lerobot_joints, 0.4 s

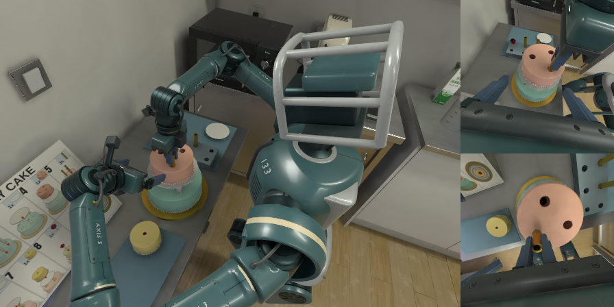R joints 111 13 -94 96 -70 89 87, 399 15 1065, 1 -1 -100, -8 -100 0, 16. L joints 87 55 -77 104 -53 65 131, 443 100 1080, -4 -77 -64, -100 6 -1, 110. Torso joints 386. Base. Camera 125 456 1642, 15 -67 -73, -94 -32 10
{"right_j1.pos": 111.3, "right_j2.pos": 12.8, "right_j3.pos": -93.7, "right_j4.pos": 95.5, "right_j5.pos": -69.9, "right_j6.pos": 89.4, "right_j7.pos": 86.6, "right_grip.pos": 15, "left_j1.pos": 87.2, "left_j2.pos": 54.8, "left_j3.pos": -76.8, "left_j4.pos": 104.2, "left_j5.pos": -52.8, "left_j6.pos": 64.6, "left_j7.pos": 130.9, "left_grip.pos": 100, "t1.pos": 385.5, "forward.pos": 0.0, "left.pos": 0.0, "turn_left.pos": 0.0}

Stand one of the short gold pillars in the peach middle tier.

{"right_j1.pos": 110.4, "right_j2.pos": 12.7, "right_j3.pos": -94.6, "right_j4.pos": 96.4, "right_j5.pos": -71.3, "right_j6.pos": 88.4, "right_j7.pos": 86.8, "right_grip.pos": 27, "left_j1.pos": 87.2, "left_j2.pos": 54.7, "left_j3.pos": -76.9, "left_j4.pos": 104.2, "left_j5.pos": -52.8, "left_j6.pos": 64.6, "left_j7.pos": 130.9, "left_grip.pos": 100, "t1.pos": 385.5, "forward.pos": 0.0, "left.pos": 0.1, "turn_left.pos": 0.0}
